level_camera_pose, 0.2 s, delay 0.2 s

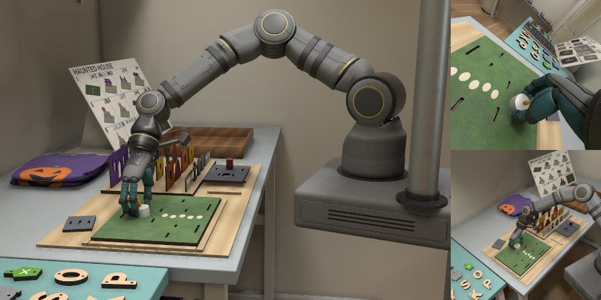R -178 382 1087, 6 100 -1, -41 1 -91, 32, tips 13 16 105, 18 61 105, 3 61 105. Base. Camera 415, 0 23 97, 100 1 0
R456595522506600499459501409032t500500500i500500500m500500500 B500500500

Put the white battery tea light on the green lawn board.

R456596522497600503459502409018t500507498i500496499m500497499
